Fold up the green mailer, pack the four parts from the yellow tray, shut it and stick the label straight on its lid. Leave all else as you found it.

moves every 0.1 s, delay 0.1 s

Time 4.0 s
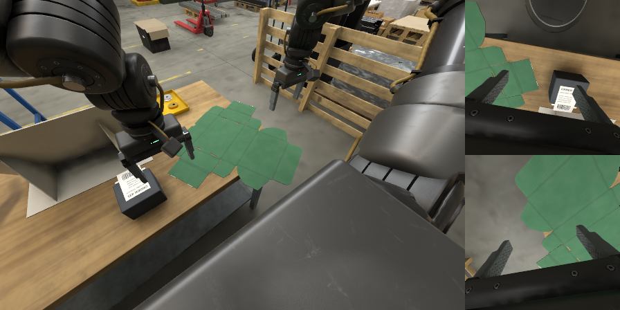C552 R547589381500600500418500443110e591498341 L460584306500600500418500443110e412497271 E466552

hold
R500497500 L500497500
R500491500e500491500 L500491500e500491500
R500483500e500482500 L500483500e500483500
R500475499e500476500 L500476499e500476500
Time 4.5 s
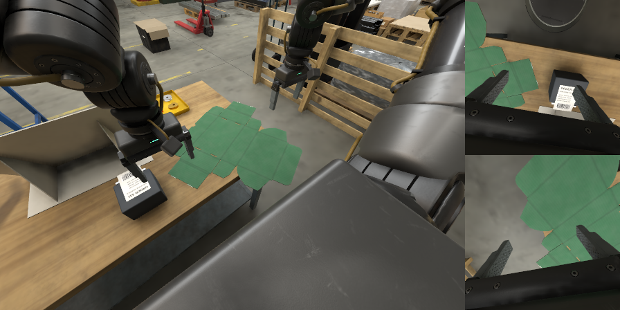C552 R547589381500600500418500443110e591499341 L460584306500600500418500443110e412498271 E466552

R500471499e500474498 L500471499e500474498
R500473499e500475499 L500473499e500475498
R500477500e500477500 L500476500e500477500
R500478500e500478501 L500478500e500477500
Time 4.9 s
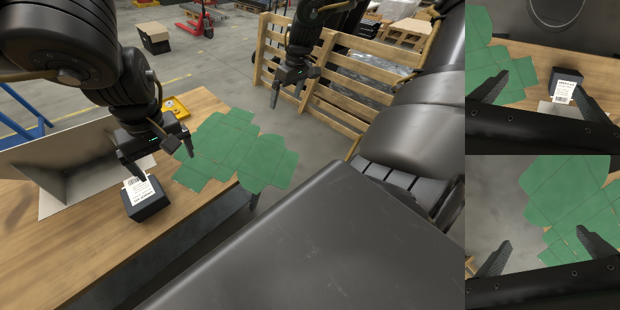C552 R547588381500600500418500443110e591498341 L461583306500600500418500443110e412497271 E466552

R500477500e500478500 L500478501e500477500
R500479500e500479500 L500480500e500479501
R499485499e500482502 L500484499e499482503
R500493499
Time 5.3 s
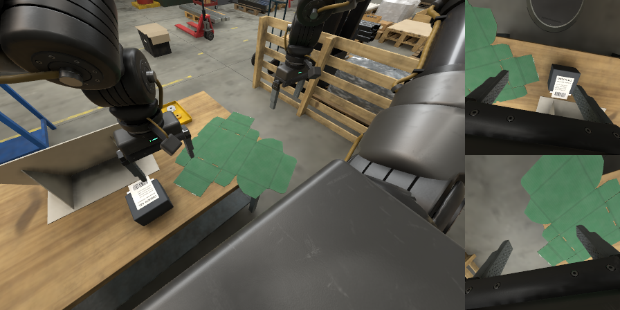C552 R547588381500600500418500443110e591498341 L461583306500600500418500443110e412497271 E466552

R500498500
hold
hold
hold
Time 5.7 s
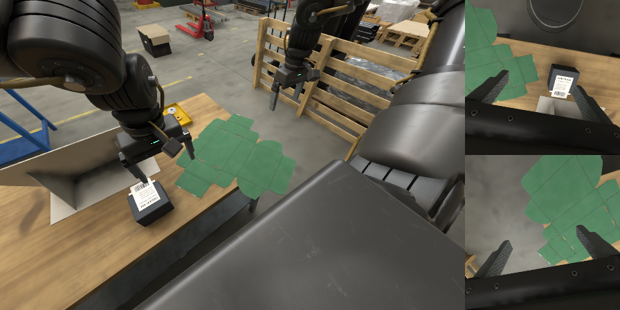C552 R547590381500600500418500443110e591498341 L461585306500600500418500443110e412497271 E466552

L498499499500496500500
L487499495500478500500
L476499491499458500500e479498489
R499500500 L469498488499447500500e475495483
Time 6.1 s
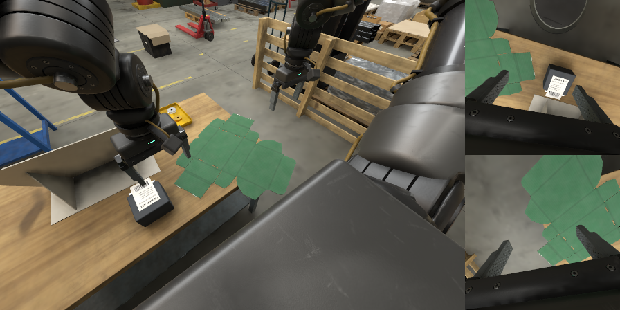C552 R547589381500600500418500443110e591498341 L457584305500600500430500429110e409498271 E466552

L468497488499444500500e474498483
L469498487499443500500e471504484
L470498488499443500500e474499482
L469498488499443500500e476496479
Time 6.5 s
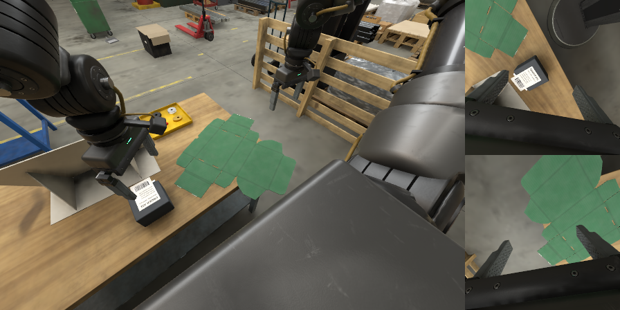C552 R547589381500600500418500443110e591498341 L445583300501600498499498400110e399497264 E466552

L469497488499443500500e476498478
L469498488499443500500e473504479
L469498488499443499500e473506479
L469498488499443499500e476500475
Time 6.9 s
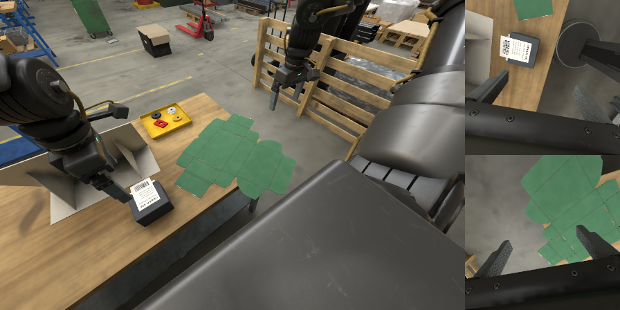C552 R547589381500600500418500443110e591498341 L433583296502600499570497429110e389497256 E466552

L469498489499444499500e480496473
L469497489500444500500e480498473
L470497489500443500500e479503474
L470498489500443499500e479506475
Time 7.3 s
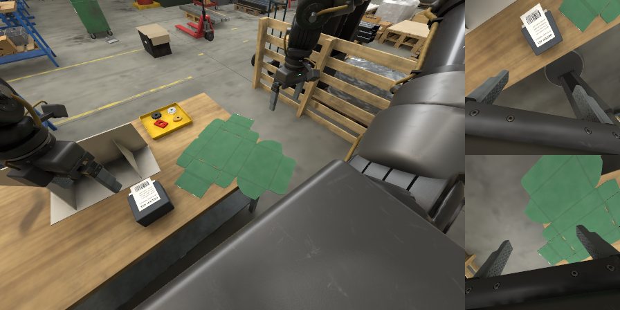C552 R547590381500600500418500443110e591498341 L421582291504600501600496499110e380497245 E466552

L468499488500443499500e484500473
L468498488500443499500e487496471
L469498489500444499500e489498473
L469497489500444500500e487503476
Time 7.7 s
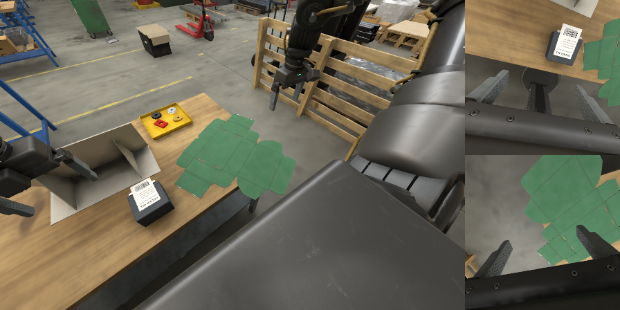C552 R547589381500600500418500443110e591498341 L408581287504600504570494571110e373498234 E466552

L469498489500444500500e491499476
L469498489501444500500e494495476
L468498489501444500500e495497478
L468497488501443500500e493501481
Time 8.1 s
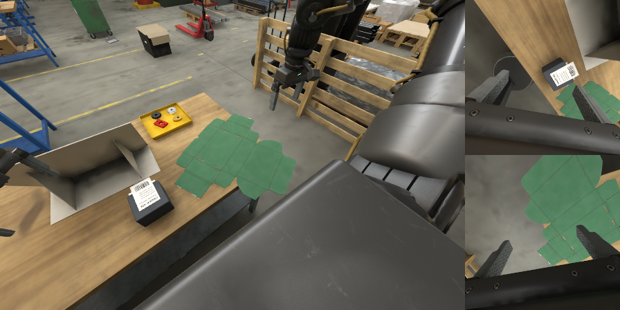C552 R547589381500600500418500443110e591498341 L396580282500600507501493600110e369497224 E466552

L470498489500446500500e498496483
L480499492500465500500e502492489
L492500497500486500500
hold
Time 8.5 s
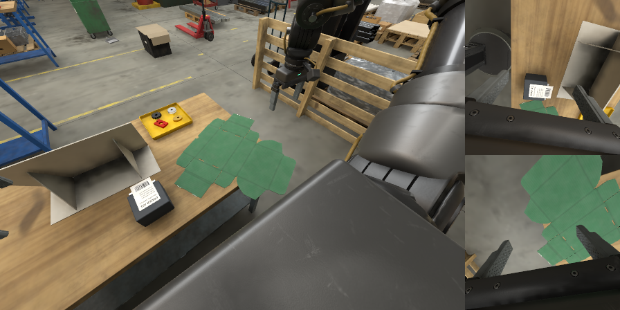C552 R547589381500600500418500443110e591498342 L386580279497600506444493582110e368496218 E466552

hold
hold
hold
R501499500
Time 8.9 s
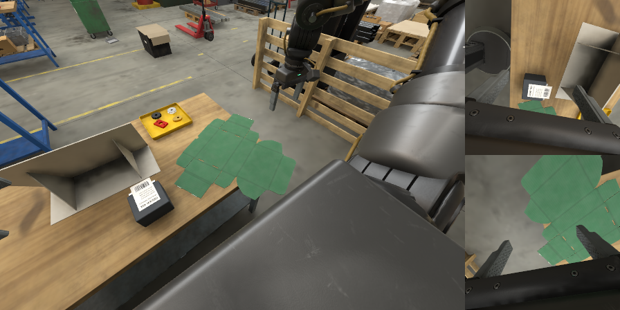C552 R547590381500600500418500443110e591498341 L386580279496600506443493582110e368496217 E466552

R503499500500500501500
R505499500501500502500
R507498501501501502500
R509498501501501503500e512501492
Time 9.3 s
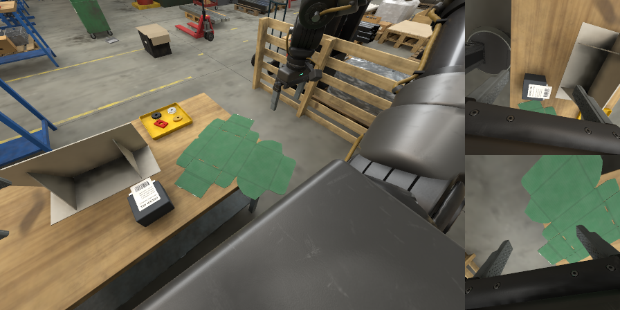C552 R548589381498600501418499443110e593499341 L386580279496600506443493582110e368496217 E466552

R510498501502501504500e515502491
R511498500502500504500e519504489
R512498500502500505500e521506489
R513500500502500506500e523509488
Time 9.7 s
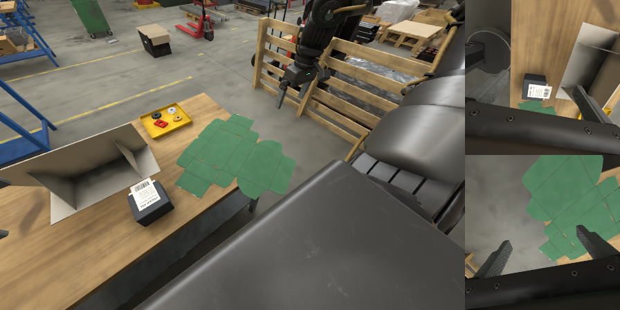C552 R553588381493600503417496444110e599500337 L386580279497600506443493582110e368496218 E466552

R513501500502500507500e525511487
R512503499502499507500e526514487
R510504498503499508500e526517487
R507506497503498509500e527520487
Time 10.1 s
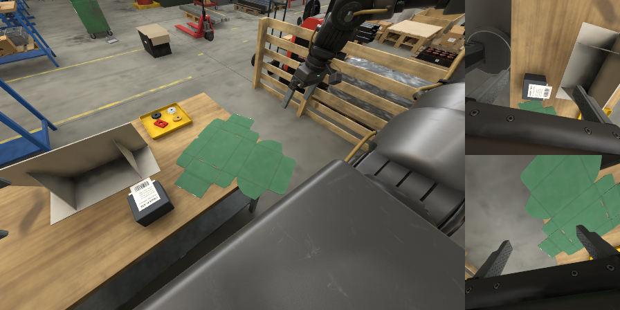C552 R557589381483598506418489443110e608504332 L386580279496600506443493582110e368496217 E466552

R504508497503498510500e526523488
R500510497503497511500e524527489
R495511497503495511500
R490512496503494512500
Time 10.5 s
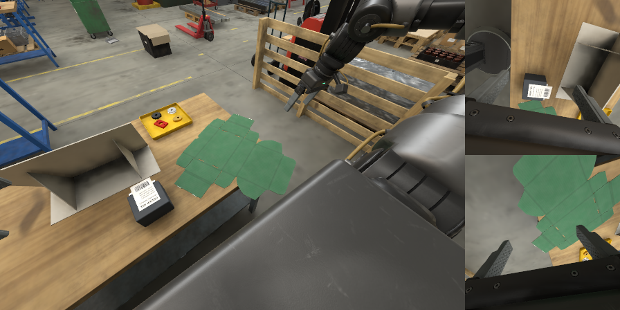C552 R559592380469595509423480440110e619513328 L386580279497600506443493582110e368496218 E466552

R484512495503493512500e518536496
R477512495504492513500e514539499
R471510496505491513500e510539502
R465509495505489513500e506542506 L500500500
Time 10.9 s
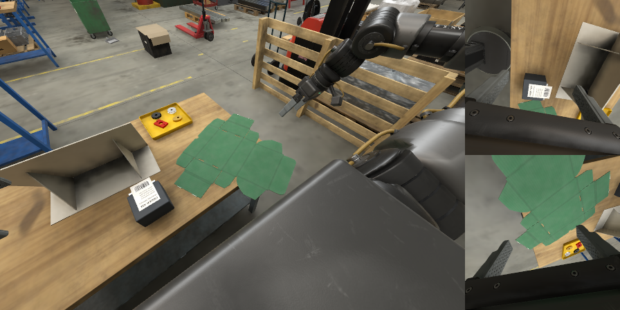C552 R551597378452587509434471431110e626527326 L386580279496600506443493582110e368496218 E466552

R459507494505488513500e501540510
R454505493505486513500e495538515
R451502490505485512500e489534517
R449500487505485511500e486533521
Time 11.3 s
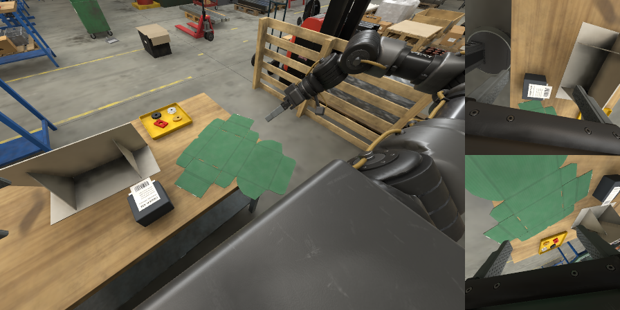C552 R535600376436577505453466419110e627543329 L386580279496600506443493582110e368496217 E466552

R449500484504484509500e481530524
R449499481503483507500e476522526
R450497478503482505500e471515529
R453497475503482503500e469508529
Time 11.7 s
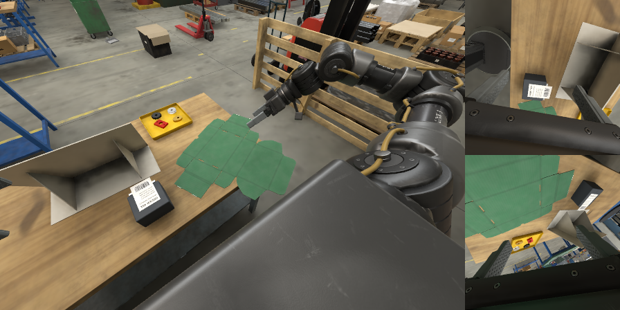C552 R515600369428569493476466409110e619555339 L386580279496600506443493582110e368496218 E466552

R457496474503481501500e466503529
R462495474504481499500e464496529
R465494474505480497500e461492527
R470494475507481496500e462484526
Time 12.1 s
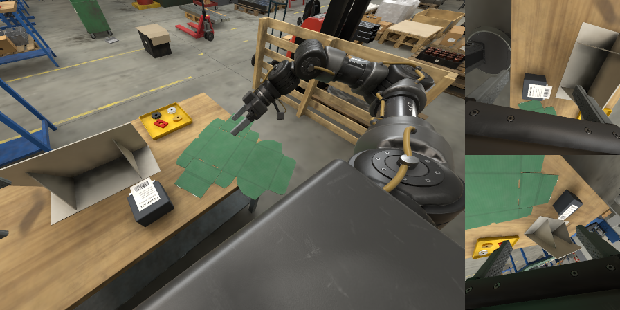C552 R498598359431569478501471404110e606557350 L386580279496600506443493582110e368496218 E466552

R475493477508481494500e461478523
R480493480509482493500e462472519
R485493483510483492500e464469516
R490493487510484491500e465465512
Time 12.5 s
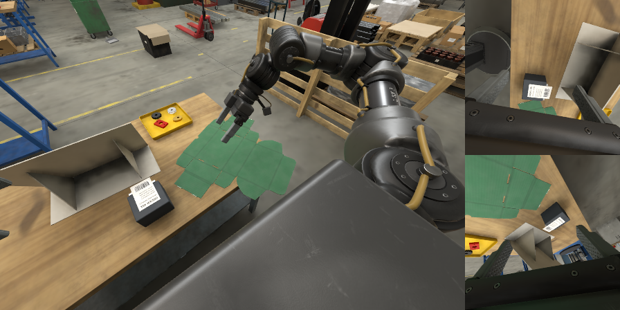C552 R489596350444578470524481405110e590549359 L386580279496600506443493582110e368496218 E466552

R495493491511485490500e466462508
R498492495511487490500e470460504
R501492498512488490500e473461501
R504491500512490490500e475460497
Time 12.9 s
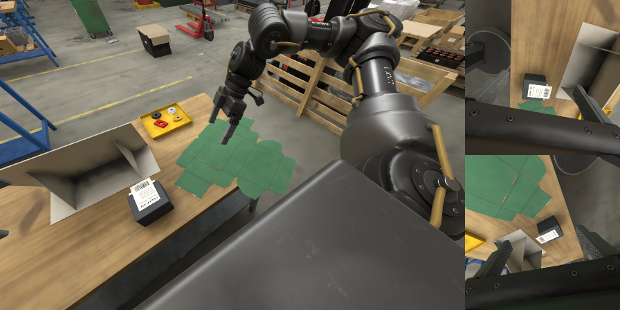C552 R487593347461588473541491409110e577534363 L386580279496600506443493582110e368496217 E466552

R507490503512491489500e477460495
R509489506511493489500e480461492
R510489508511494490500e483464490
R510489509511495491500e485466489
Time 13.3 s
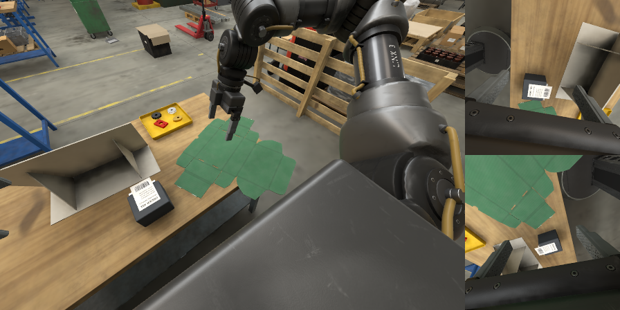C552 R489589348477596484550498414110e568519361 L386580279496600506443493582110e368496218 E466552

R510488508510496492500e487469488
R510488508509497492500e489472488
R511489508508498493500e491475488
R510489508507499494500e493478489
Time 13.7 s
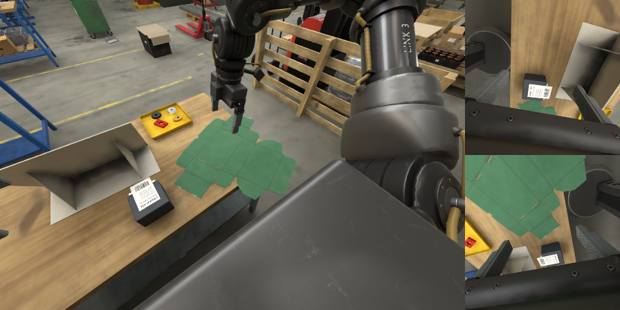C552 R493584352488599497555504417110e563506356 L386580279496600506443493582110e368496218 E466552

R508490507506499495500e494482490
R507492506504499496500e495486492
R505494504503500497500e497490494
R504496503503500498500e497492495
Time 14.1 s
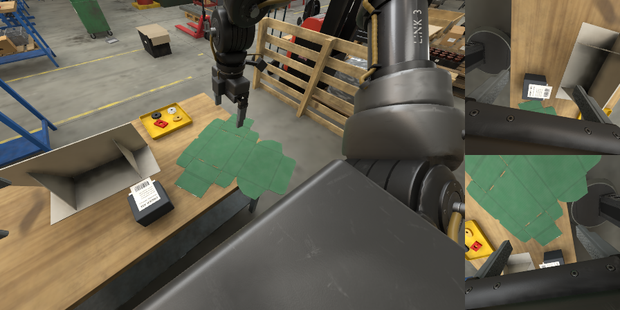C552 R497581355494600504556506418110e561499352 L386580279496600506443493582110e368496218 E466552

hold
hold
hold
E505499
E523496
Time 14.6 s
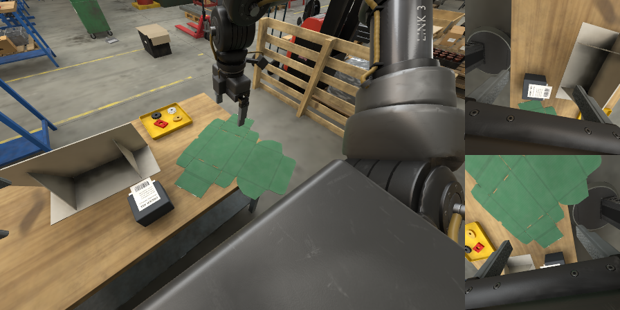C552 R497580355496600506556507418110e561497351 L386580279496600506443493582110e368496218 E466552

E552492
E586486
E616482
E637478
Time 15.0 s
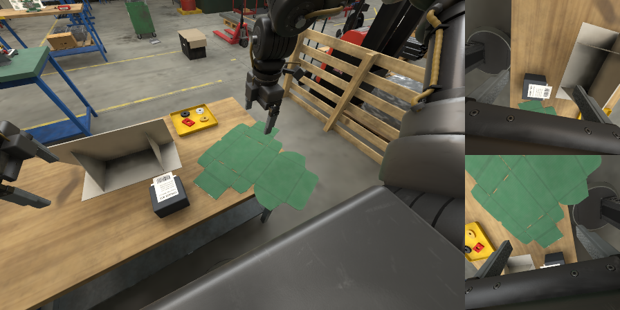C549 R526581352497600507536507407110e587498333 L400581304498600507464493593110e368497249 E479550

E645477
E641477
E625480
E597485
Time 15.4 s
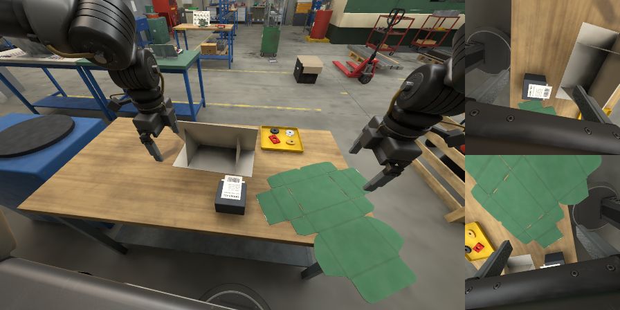C544 R590583314501600507476507403110e629499264 L459583346502600507524493597110e402498319 E514545

E561490
hold
hold
hold
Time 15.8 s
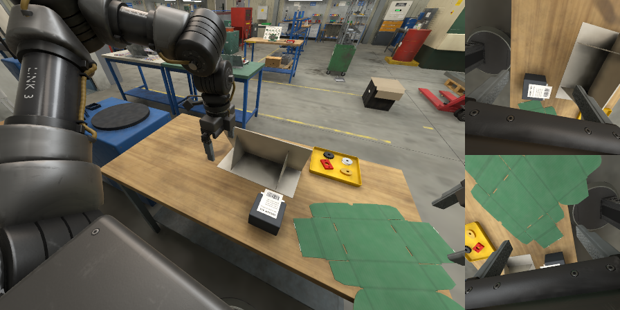C541 R609584286503600507451507413110e634500228 L492583353504600506549493587110e429499342 E530542

hold
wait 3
B500500498
B500500492
B500500485
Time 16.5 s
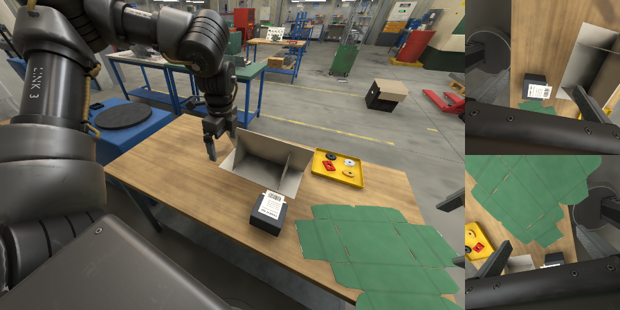C541 R610584285503600507451507413110e634500227 L493583353504600506550493587110e430499342 E530542

B500500478
R502500499 B500500472
B500500465
R501500499 L501500499 B500500459
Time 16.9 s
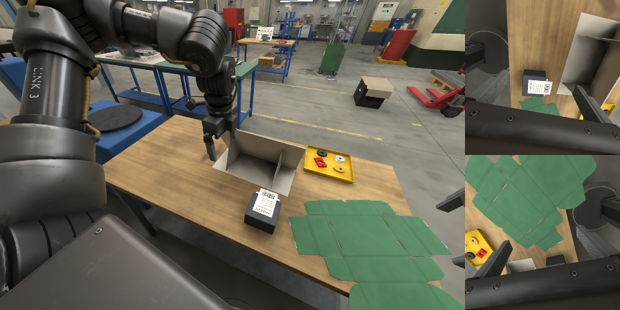C541 R610584285503600506451507413110e634500226 L493583353504600506550493587110e430499342 E530542

B500500454
R500499499 B500500448
L501499500 B500500443
R500500499 B500500438
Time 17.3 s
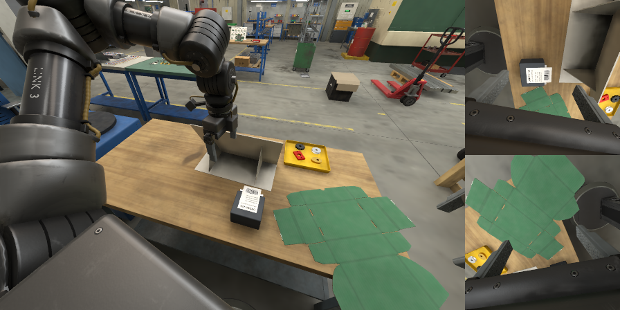C541 R610583285503600507450507413110e634500226 L493584352504600506549493587110e430499342 E530542

B500500433
R501500499 L501500499 B500500429
B500500425
B500500422
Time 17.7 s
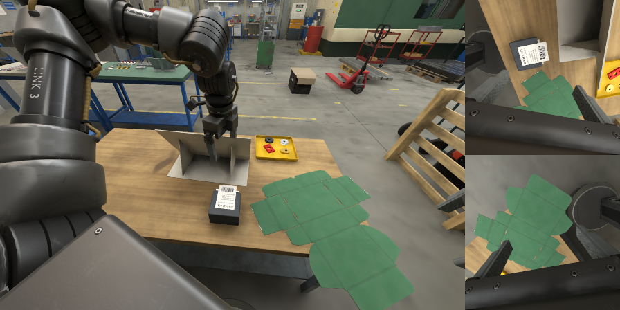C541 R610584285503600507451507413110e634500226 L493583353504600506549493587110e430499342 E530542

R500500499 B500500420
B500500418
B500500417
B500500415
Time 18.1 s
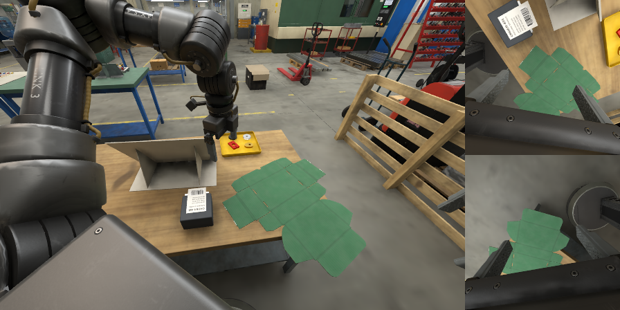C541 R610583285503600507450507413110e634500226 L493583352504600506550493587110e430499342 E530542

B500500412
R500500499 B500500413
B500500414
B500500415
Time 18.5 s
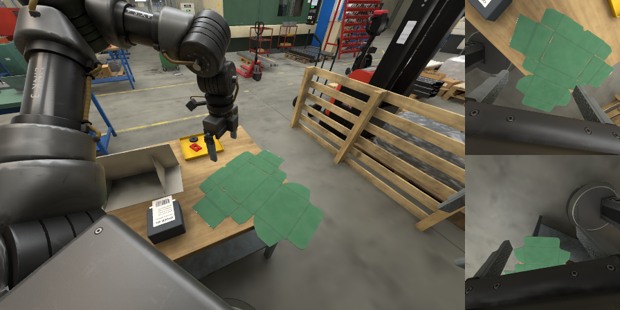C541 R610583285503600507451507413110e634500226 L493583352504600506550493587110e430499342 E530542

B500500417
B500500418
B500500420
B500500424
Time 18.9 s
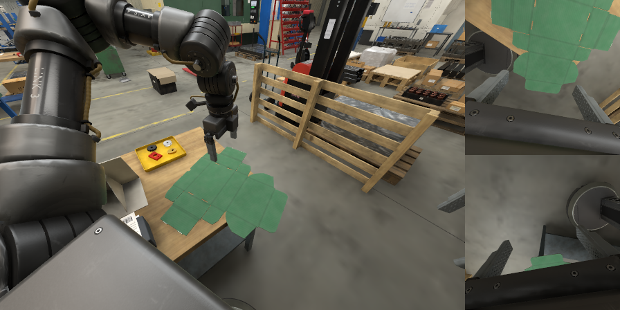C541 R610584285503600507451507413110e634500226 L493583353504600506550493587110e430499342 E530542

B500500427
B500500432
B500500435
B500500440
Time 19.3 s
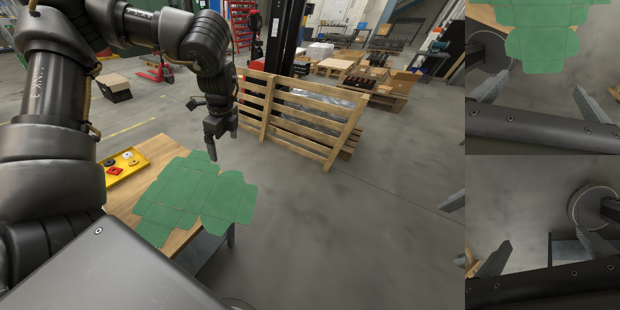C541 R610584285503600507451507413110e634500226 L493583353504600506550493587110e430499342 E530542

L499500500 B500500445
B500500451
B500500456
R499499501 B500500462
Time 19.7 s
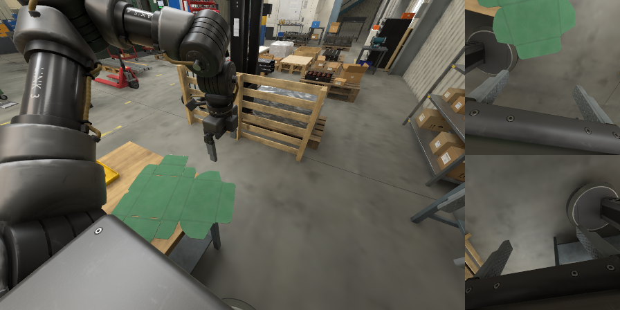C541 R610584285503600507451507413110e634500226 L493583353504600506550493587110e430499342 E530542

B500500468
R499500501499500500500 L499500500 B500500475
B500500481
B500500487
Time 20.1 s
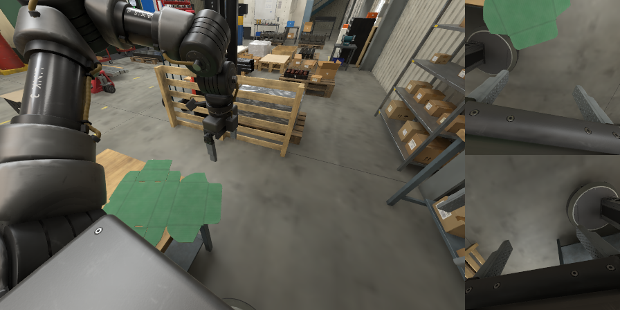C541 R610583285503600506450507413110e633500226 L493583353504600506550493587110e430499343 E530542

L498500500
B505500499
B514500500
R500500502 B526500500
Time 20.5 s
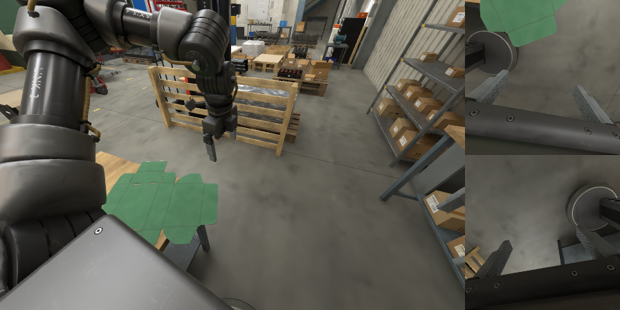C541 R610583286503600506450507413110e634500227 L493583353504600506549493587110e430499343 E530542

B538500500
B548500500
B555500499
B561500499
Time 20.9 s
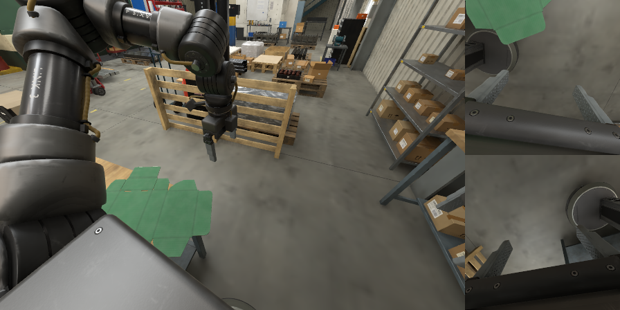C541 R610583286503600506450507413110e634500227 L493583353504600506549493587110e430499343 E530542

B565500499
B567500499
B565500499
B561500499
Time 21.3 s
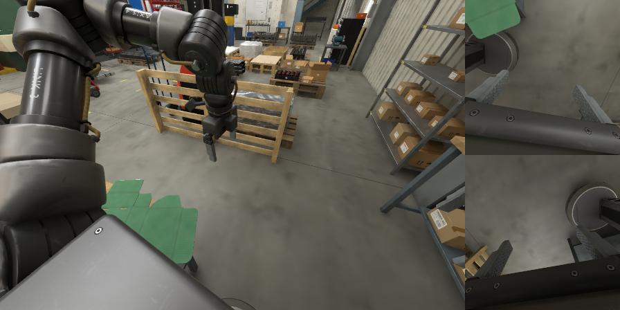C541 R610583286503600506450507413110e634500227 L493583353504600506550493587110e430499343 E530542

B557500499
B548500499
B539500499
B527500500
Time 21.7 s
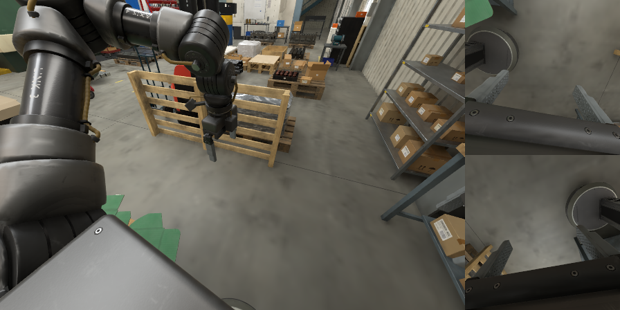C541 R610584285503600505450506413110e633500226 L492584352504600505550493587110e429499342 E530542

B515500500
B505500501
B503500503
B506500506
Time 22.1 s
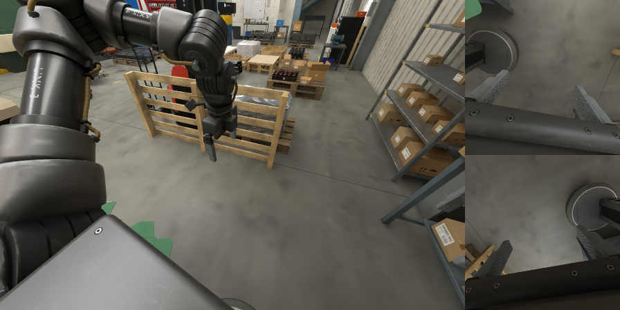C541 R610584285503600505450506413110e633500226 L492584352504600505550493587110e429499342 E530542

B511500509
B516500513
B520500516
B523500519
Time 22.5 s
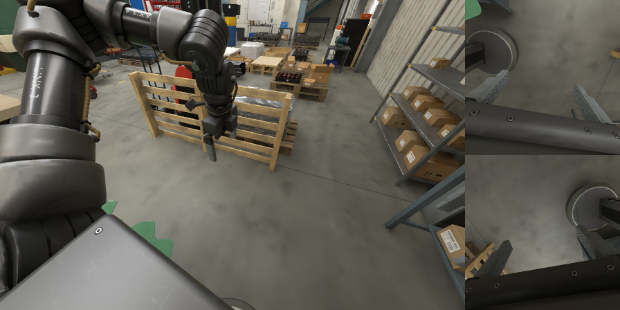C541 R610583286503600506450507413110e634500227 L493583353504600506550493587110e430499343 E530542

B527500523
R498499499 B531501527
B535501529
R500501503 L500501503 B539501531
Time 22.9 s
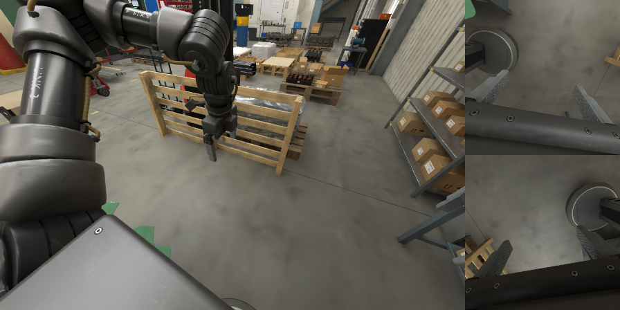C541 R610583286503600506450507413110e634500228 L493583353504600506550493587110e430499343 E530542

B542501533
B545501537
B549502540
B552502543
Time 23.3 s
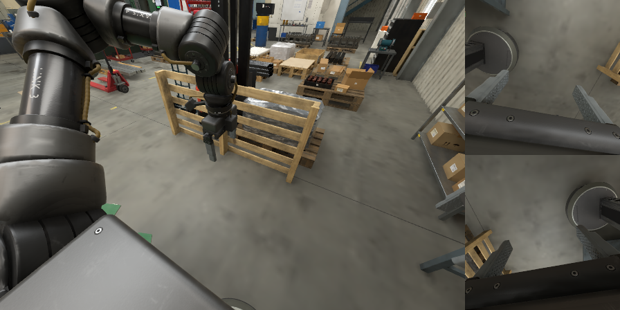C541 R610584286503600506450507413110e633500227 L492583353504600506550493587110e429499342 E530542

L499501501 B554502544
B558502546
B560503549
R500500501 B563503551
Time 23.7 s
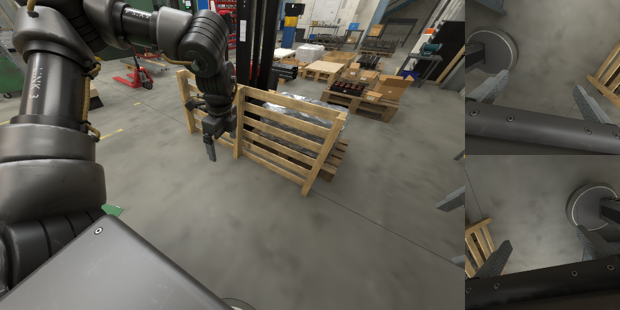C541 R610583286503600506450507413110e633500227 L492583353504600506549493587110e430499343 E530542

B565503552
B566503553
B570504557
L499500501 B571504557
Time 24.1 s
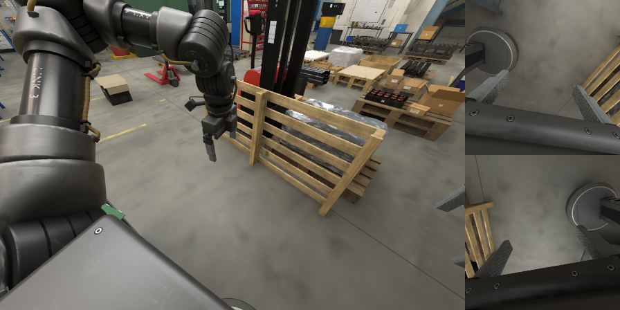C541 R610583286503600506450507413110e633500227 L492583353504600506549493587110e429500343 E530542

B573504558
B573504558
B575505560
B575505560
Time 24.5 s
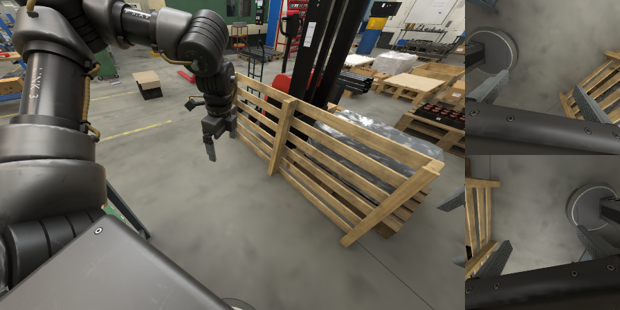C541 R610584286503600506450507413110e633500227 L492583353504600506550493587110e429499342 E530542

R498499500 B577505561
B577505560
B577505561
B578505562
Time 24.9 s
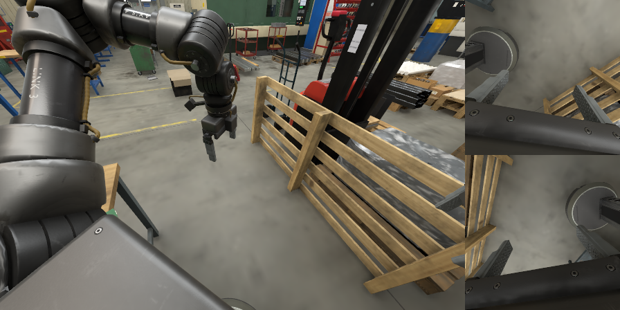C541 R610584286503600506450507413110e633500227 L492583353504600506549493587110e429499342 E530542

B578505561
L498500500 B577505561
B575505560
B576505560
